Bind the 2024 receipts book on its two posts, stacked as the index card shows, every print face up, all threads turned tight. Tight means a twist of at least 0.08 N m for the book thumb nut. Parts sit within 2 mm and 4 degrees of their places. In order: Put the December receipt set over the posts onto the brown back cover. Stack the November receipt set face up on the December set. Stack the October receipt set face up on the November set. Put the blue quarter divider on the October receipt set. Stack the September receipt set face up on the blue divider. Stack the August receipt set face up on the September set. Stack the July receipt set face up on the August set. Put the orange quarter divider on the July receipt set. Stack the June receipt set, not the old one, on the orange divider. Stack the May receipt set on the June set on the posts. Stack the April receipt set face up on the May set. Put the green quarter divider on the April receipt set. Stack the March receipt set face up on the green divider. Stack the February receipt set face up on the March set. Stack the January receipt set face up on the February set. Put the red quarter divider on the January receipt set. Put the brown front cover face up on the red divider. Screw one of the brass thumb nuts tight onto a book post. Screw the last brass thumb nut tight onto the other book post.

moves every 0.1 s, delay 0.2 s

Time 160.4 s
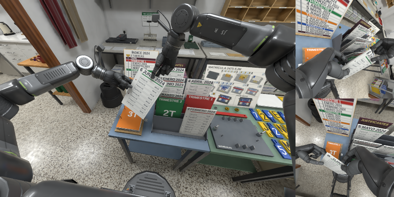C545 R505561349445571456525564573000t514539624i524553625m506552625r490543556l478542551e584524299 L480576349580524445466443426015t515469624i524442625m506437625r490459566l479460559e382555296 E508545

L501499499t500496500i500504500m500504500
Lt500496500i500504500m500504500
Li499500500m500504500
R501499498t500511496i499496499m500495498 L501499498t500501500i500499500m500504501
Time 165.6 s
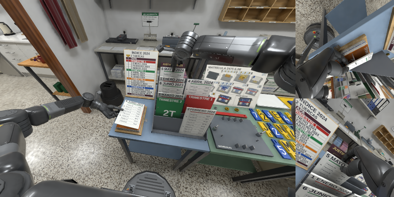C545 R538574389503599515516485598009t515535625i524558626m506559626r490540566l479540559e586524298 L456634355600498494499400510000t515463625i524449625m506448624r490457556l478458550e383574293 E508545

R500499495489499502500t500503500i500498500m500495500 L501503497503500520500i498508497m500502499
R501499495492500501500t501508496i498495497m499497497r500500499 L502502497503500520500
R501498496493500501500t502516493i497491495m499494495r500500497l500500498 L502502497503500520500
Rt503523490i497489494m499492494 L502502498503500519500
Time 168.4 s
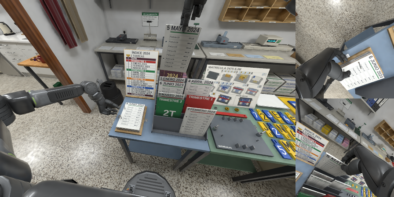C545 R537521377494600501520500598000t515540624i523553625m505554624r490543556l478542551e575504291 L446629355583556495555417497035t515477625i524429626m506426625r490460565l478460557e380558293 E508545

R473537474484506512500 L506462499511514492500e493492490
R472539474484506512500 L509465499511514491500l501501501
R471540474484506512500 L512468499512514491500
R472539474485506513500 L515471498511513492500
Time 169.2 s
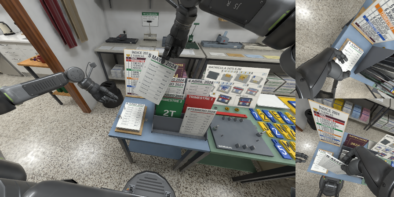C545 R515549356458584465527548583000t515540624i523553625m505554624r490543556l478542551e582516296 L453601354589540478528415455033t515477625i524429626m506429625r490460566l479461560e375554286 E508545

R488516487493502506500 L518473498511513492500
R495506493 L518473498511513492500
L518473498511514492500
L519473498511514491500
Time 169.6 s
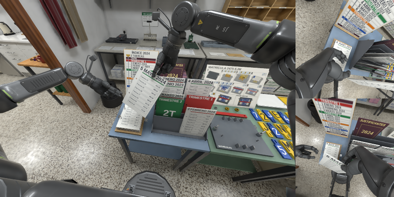C545 R506561349446572456525563573000t515539624i523553625m505553624r490543556l478542551e584522298 L460591354588534467507421439033t515477625i524429626m506429625r490460566l479461560e376554287 E508545

Rt502520491m501493497 L519473498511513491500
L518474498511512492500
L515477498509511493500e507497510
L512481498507509494500
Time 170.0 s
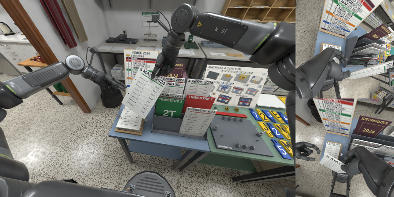C545 R505561348446571456525564573000t515539624i523553625m506553624r490543556l478542551e584523298 L467580353584530455486432428033t515477625i524429626m506429625r490460566l479461560e378554291 E508545

L508487499505506496500
L505493498
hold
hold
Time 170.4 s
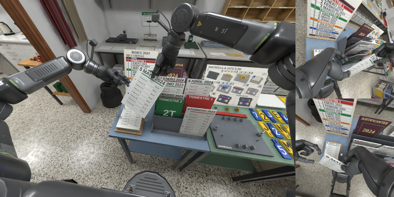C545 R505561348446571456525564573000t515539624i523553625m507553624r490543556l478542551e584522298 L471573352580529448472441424033t515477625i524429626m506429625r490460566l479461560e380553294 E508545

hold
L507501495501498500500t500494500i500506500m500505500
L513503491502497500500
L516504489503497500500t500494500i500506500m500505500
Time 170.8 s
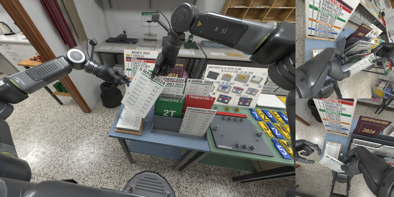C545 R505561348446571456525564573000t515539624i523553625m507553624r490543556l478542551e584522298 L472572352580529447470443424033t515477625i524429626m506429625r490460566l479461560e381553294 E508545

L515503490502497500500t500495500i500506500m500505500
L512502492t500495500i500506500m500505500
L510502493t500495500i500506500m500505500
L507501495t500495500i500506500m500505500
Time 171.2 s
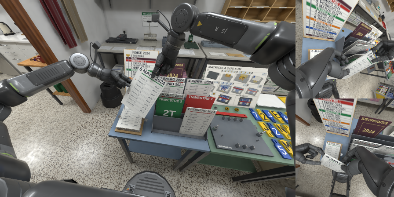C545 R505561348446571456525564573000t515539624i523553625m507553624r490543556l478542551e584522298 L477574349582530452473445421018t515469625i524437626m506436626r490459566l479461560e379554293 E508545

L505500497501500500500t500494500i500506500m500505500
Lt500494500i499507500m500505500
Lt500494500m500505500
Lt500499499i499502499m500506499
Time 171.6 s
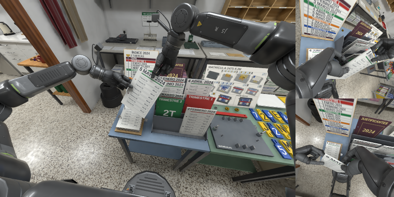C545 R505561348446571456525564573000t515539624i523553625m507553624r490543556l478542551e584522298 L480575348582530452474445420004t515463625i524445626m506442626r490460566l479461560e380554293 E508545

Lt500495498i500505498m500501499
Lt501488496i499507497m500502498r500500499l500500499
R501500498t501511497i499494498m499497499 L500499498t502482494i498509497m500504497r500500497l500500497
Rt500501500i500501500m500499500 L500500498t502479492i497511496m500507496l501500497
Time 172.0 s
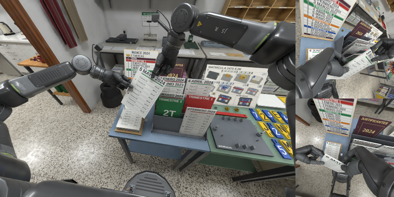C545 R505561348446571456525564573000t515539624i523553625m507553624r490543556l478542551e584522298 L480575348582530452474446420001t515463625i524447626m506446625r490460566l479461560e380554293 E508545

R500501498t500499500m500501500 L499501497t502481493i497512496r500500497
Rt500499499i500502500m500502500 L499502496m499507497r500500497l501499497
R502498499t500499499i500502500m500502499 L497504495t502481493
R505494501t500499499i500503500m500502499 L496506494r500500497l500500498
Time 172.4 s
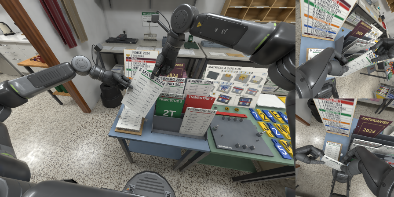C545 R505562348446571456525564573003t514536624i524553625m507555625r490543556l478542551e584523298 L479576347582530452474446420000t515461625i525448626m507446625r490460563l479461557e379554293 E508545

R509489505t501496500i500506500m500505500r500498504l501498502 L493510493499500500500r500500497l500500498
R514486508501500500500i500506500l500499503 L489516492497499500500
R521488509503499497500r500498507l501498506 L487521494493497500500t503480492r500499497l500499498
R531494509506497494500m499501501 L487523498488494500500
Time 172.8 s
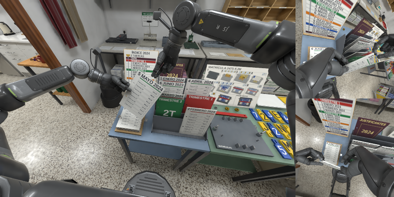C545 R507559350446571456525564573010t515534624i524558625m507559624r490542558l478541552e584522298 L477579345583530452474445421000t514461625i525449626m506446625r491460559l479460554e378555290 E508545

R539500509509495492500l500500503 L489523503485492501500
R543503509511495491500r500500502l500500502 L490523505483492501500i496510496m500506497r499499499l500499499
R543503509511494490500r500500502l500500502 L490523506483492501500
R543503509511494490500e518496488 L489524505482492501500
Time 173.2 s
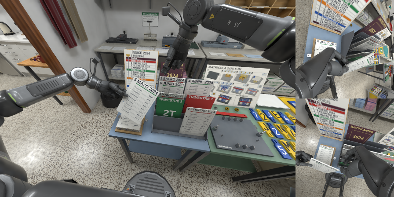C545 R518557354452578459526557578014t515532624i524561625m506561625r490541563l479539557e588521296 L472588345586523454479434428000t514461625i525448626m506446625r491459557l479460552e376558287 E508545

R542503508511494490500r500500502 L488523505483492501500t504480492r500498499
R542503508511495490500 L489523504483492500500e502501503
R542503508511495490500 L489523504483491500500e503503504
R543504509511494490500 L489523505483491501500e503503504
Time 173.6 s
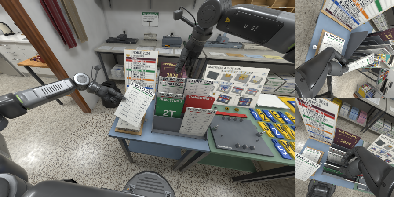C545 R537560359469590470526538589014t515532624i524561625m506561625r490541566l478539559e596520291 L467598349591513461488416446000t514461625i524448626m506446625r490457556l478459551e376560288 E508545

R544504509511494490500 L489523505483492501500e504505505
R543505509511494490500 L490523505483492501500e505507506
R542504508511495490500 L490523504483492501500
R541505508511495491500 L489523504483492501500
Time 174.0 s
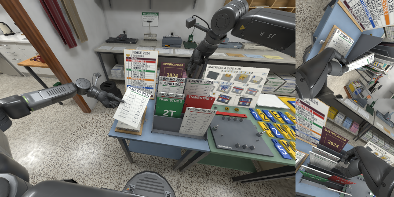C545 R555562364484597483522520595014t515532624i524561625m506561625r490541566l478539559e604521286 L462608351595505470494406467000t514461625i524448626m506446625r490457556l478459551e378561290 E508545

R537509507510495492500 L489523504483492501500
R531516505508496493500 L490525504484492501500
R520521503505497495500 L493526503487494500500
R510521501 L496526501493497500500
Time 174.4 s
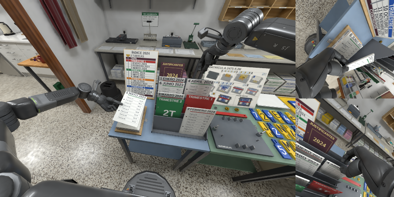C545 R571566368497600496517504598014t515532624i524561625m506561625r490541566l478539559e612524280 L457618354598500480498400490000t514461625i524448626m506446625r490457556l478459551e380564292 E508545

R503516499 L499520500497499500500
hold
L500501499
hold
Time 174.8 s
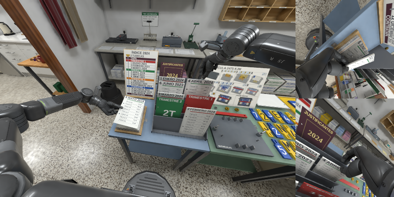C545 R575573369500600499515501599014t515532624i524561625m506561625r490541566l478539559e615528278 L456628355599498484498400500000t514461625i524448626m506446625r490457556l478459551e382569294 E508545

hold
hold
hold
R500499500
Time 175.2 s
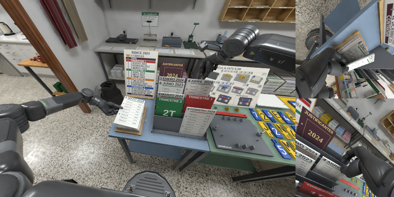C545 R575573369500600499515501599014t515532624i524561625m506561625r490541566l478539559e615529278 L456628355599498484498400500000t514461625i524448626m506446625r490457556l478459551e383569294 E508545

L500498500t505480492
hold
hold
hold
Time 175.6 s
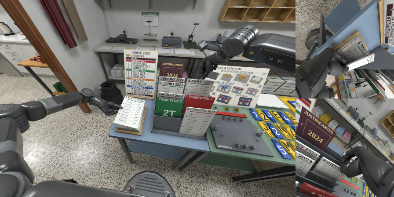C545 R575573369500600499515501599014t515532624i524561625m506561625r490541566l478539559e615529278 L455628355599499485499400500000t515461625i524448626m506446625r490457556l478459551e383569294 E508545

R500505497 L501501498496498501500
R499511496501499500500 L501503497492496501500
R499513496 L501504497491496501500
R499510496 L500504498493497501500
R500507497 L500504498496498501500
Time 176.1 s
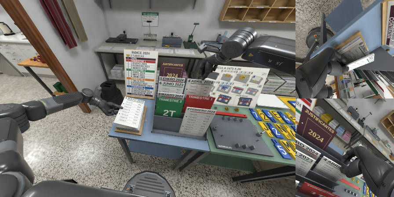C545 R575575369500600500515500599014t515532624i524561625m506561625r490541566l478539559e616529278 L456628355599499487499400505000t515461625i524448626m506446625r490457556l478459551e383569295 E508545

R501507497 L501505498498499501500
R501507497 L501505499500500502500
R500507497 L501505499501500504500
hold
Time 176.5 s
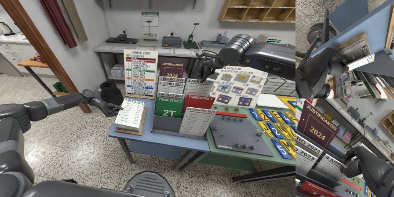C545 R574579368500600500514500599014t515532624i524561625m506561625r490541566l478539559e616531278 L456631355600499491501401512000t515461625i524448626m506445625r490457556l478459551e383570295 E508545

L500500499500500502500
Lt505479492i497511495m499505498
hold
hold
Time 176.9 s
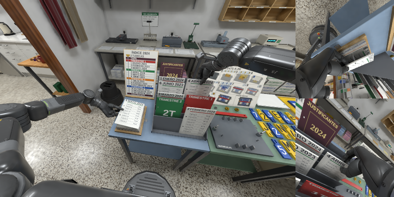C545 R574581367500600500514500599014t515532624i524561625m506561625r490541566l478539559e617532278 L456632355599503491505401512000t515461625i524448626m506446624r490457556l478459551e383570296 E508545

hold
R500499497498500500500t500501501i500498501m500497500 L500501499501500504500
R500499497496500501500t500503501i500496501m500495500e497496502 L500502499502500510500
R500499497495499501500t500504500i500495500m500495500 L500503499502500515500
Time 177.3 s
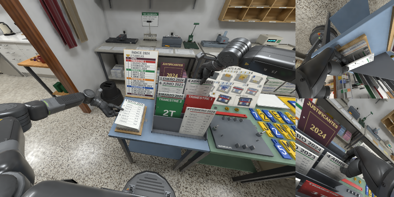C545 R574581367500600500514500599014t515532624i524561625m506561625r490541566l478539559e617532278 L456632355599504490505401512000t515461625i525448626m506446625r490457556l478459551e384570296 E508545

R501499497495500501500t500506500i500493499m500494500 L501503498502500518500
R501499497495500501500t500506500i500493500m500494500 L501503498503499520500m500504499
R500498497495501501500 L501502498503499520500
R500498496495501500500t500504499i499498499m500498499 L501502498503500520500
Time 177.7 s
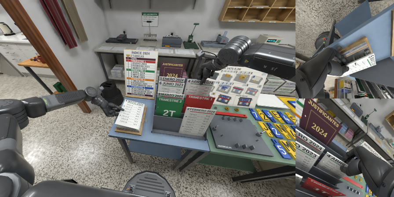C545 R574582367499600494514506599005t515536625i524556626m506555626r490541566l478539559e616531279 L456634355597522490523403509000t515461625i524449626m506447625r490457556l478459551e383565297 E508545

R500497496496501500500t501512495i498495497m500495496r500500498l501500498 L502501498502500519500
Rt502520491i498492495m499491494r500500497 L501501499502500516500
Rt503523490m499491495l501500497 L501502499502500512500
R500498499500500500500t503524490i498491495m499489495r500500497 L501502498501500508500
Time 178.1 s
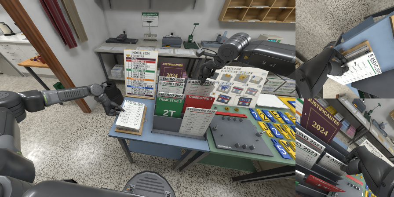C545 R574581365498599487515513598000t515537625i523551626m506553625r490541566l479539559e614530280 L456635355588547492548412505000t515461625i525448626m506446626r490457556l478459551e385559300 E508545

Rt503522491i497489495r500500497l500500498
Rl500500498 L500502499500500501500m500505496
Rr499500497l500500498
hold
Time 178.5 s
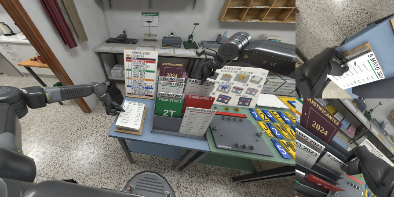C545 R574581365498599487515514598000t515539624i524553625m507552625r491540562l479539556e614530280 L456635355582557493557418504000t515461625i525447626m506446626r490457556l478459551e386556302 E508545

R500491499r500500497l500501498 Lt502489497i498506498m500503499
R500478499502500500500 L500501499t499500500i500501500m500500501
R500463499503500499500 L499501499t500501500i500499500m500499500
R500452498504500499500i498489496r500501498l500501498 L499500498t500501500i500499500m500498500
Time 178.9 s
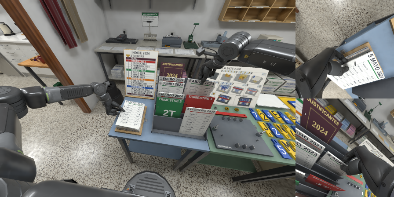C545 R574580365498599487515514598000t516539624i523553625m507552625r490540559l479540554e614530280 L456635355582557493557418504000t515461625i525447626m506446626r490457556l478459551e386557302 E508545

R500446497505500499500 L498500498t501501500i500497500m500497500
R500446496506500499500e496479492 L497498499t501502500m500496500
R500447494507500499500r499502499e496479491 L496498499t501507499i499491499m499490499r500502504l500500502
R499448492508500499500e497481490 L494497499t500512498i499487499m499484499r500501503l500501503
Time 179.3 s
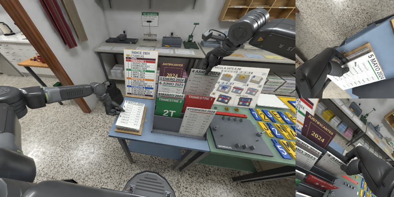C545 R574563365499600492515508598000t516539624i524552626m507552625r490541557l478541551e613524278 L455635355582557493558418504005t515464625i525445626m506445626r490457556l478459551e386556301 E508545

R499449491508500499500e498483490 L491496499t500512499i499487499m499481498r500502507l501502506
R499449491509500499500 L489494500t500507500i500489500m500484499r500501504
R500454490506501500500 L486489501501501500500i500495500m501496500r500500504l500500503
R502460487501502503500 L482482501502502499500m501504501r500500502l500500502
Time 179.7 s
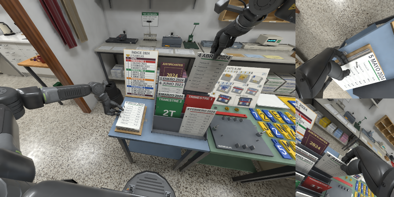C545 R574542363500600503515497599000t516539624i525552626m507552625r490543556l478541551e612516273 L453635355582557493558418504028t515475624i524433625m505429624r490458560l478460555e385556300 E508545

R500474486495504507500 L484473500504504497500i500501500m501506501r500500502l500500502
R493490485489505510500 L492465500507508494500m500504501
R480506488487505511500 L500461500510512492500r500501502
R466518492487505511500 L503460500512514492500
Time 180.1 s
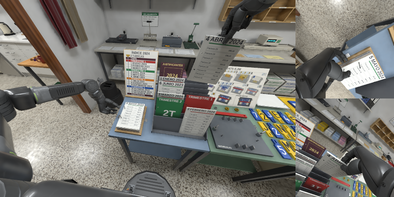C545 R574527359497600505518495598000t516539624i525552626m507552625r490543556l478541551e611511271 L446628356582556493556417500034t515477625i524429625m506427625r490459564l479461559e381555295 E508545

R456524494487505510500 L505462500512514491500
R451526495488505509500e482500519 L508465499512513491500
R450526495488505509500e481501518 L512469498512513491500
R451525494489504509500 L515471498512513491500
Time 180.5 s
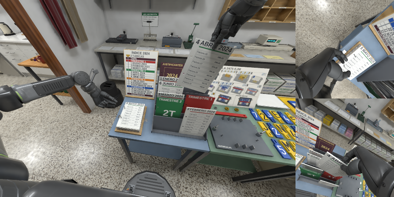C545 R561532355481598488525516596000t516539624i525552626m507552625r490543556l478541551e606511276 L447613356586548485545413478033t515477625i524429625m506429625r490460566l479461559e377553290 E508545

R452526494489504510500 L518473497512514491500
R453526495489505510500 L518474498512514491500
R453527495488505510500 L518474498512513491500
R452526495488505510500 L518474498511513491500
